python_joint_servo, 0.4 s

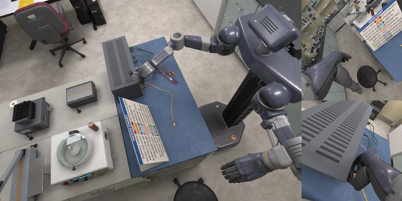R joints 28 88 -83 59 58 -99 124, 644 -267 985, 22 20 -96, -2 -98 -21, 0, tips 19 35 106, 19 56 108, 7 45 63, -10 43 55, -22 42 51. L joints 81 98 -30 87 90 -113 9, 377 433 1260, 0 0 -100, -100 0 0, 96, tips 15 12 123, 21 -106 124, 4 -106 125, -13 -107 122, -28 -104 102. Torso joints 568. Base. Camera 639 437 1994, -2 -47 -88, -96 27 -12
right.servo_j([0.483, 1.542, -1.453, 1.028, 1.006, -1.727, 2.167])
right.gripper.move(0.000)
right.move_thumb(0.019, 0.035, 0.106)
right.move_index(0.019, 0.056, 0.108)
right.move_middle(0.007, 0.045, 0.063)
right.move_ring(-0.010, 0.043, 0.055)
right.move_little(-0.022, 0.042, 0.051)
left.servo_j([1.419, 1.705, -0.527, 1.517, 1.566, -1.976, 0.151])
left.gripper.move(0.096)
left.move_thumb(0.015, 0.012, 0.123)
left.move_index(0.021, -0.106, 0.124)
left.move_middle(0.004, -0.106, 0.125)
left.move_ring(-0.013, -0.107, 0.122)
left.move_little(-0.028, -0.104, 0.102)
torso.move(0.568)
base.move(0.000, 0.000, 0.000)

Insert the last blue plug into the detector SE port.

right.servo_j([0.486, 1.542, -1.452, 1.034, 1.008, -1.733, 2.170])
right.gripper.move(0.004)
right.move_thumb(0.018, 0.032, 0.106)
right.move_index(0.019, 0.059, 0.108)
right.move_middle(0.007, 0.044, 0.062)
right.move_ring(-0.011, 0.044, 0.055)
base.move(0.000, 0.000, -0.001)
